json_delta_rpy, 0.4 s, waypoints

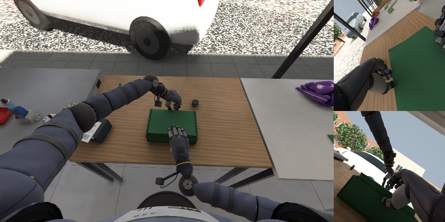R 420 -20 100, 80 17 -58, 57 11 82, 41, tips 15 19 124, 21 75 125, 4 74 125, -12 76 122, -27 78 109. L 591 -33 71, 0 0 -100, -17 99 0, 8, tips 15 -35 124, 21 -58 125, 4 -59 125, -12 -59 122, -27 -61 109. Base. Head 0 54. Camera 123 0 706, 58 0 -81, 0 -100 0

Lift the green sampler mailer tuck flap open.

{"right": {"position": {"x": 10.5, "y": -0.1, "z": 1.0}, "rotation": {"roll": -0.1, "pitch": -0.2, "yaw": -0.6}, "thumb": {"thumb_x": 0.2, "thumb_y": -0.1, "thumb_z": 0.0}, "index": {"index_x": 0.2, "index_y": 0.4, "index_z": 0.5}, "middle": {"middle_x": 0.1, "middle_y": 0.0, "middle_z": 0.0}, "ring": {"ring_x": 0.0, "ring_y": -0.3, "ring_z": -0.1}, "little": {"little_x": 0.1, "little_y": -0.2, "little_z": 0.0}}, "left": {"position": {"x": -0.9, "y": 0.1, "z": 0.0}, "rotation": {"roll": 0.1, "pitch": -0.2, "yaw": 0.2}, "grip": 0.08, "thumb": {"thumb_x": 0.5, "thumb_y": 0.5, "thumb_z": 0.3}, "index": {"index_x": 0.1, "index_y": -0.6, "index_z": 0.6}, "middle": {"middle_x": 0.5, "middle_y": 0.0, "middle_z": -0.2}}, "base": {"forward": 0.1, "left": 0.0, "turn_left": 0.0}, "head": {"pan": 0.0, "tilt": -0.1}}
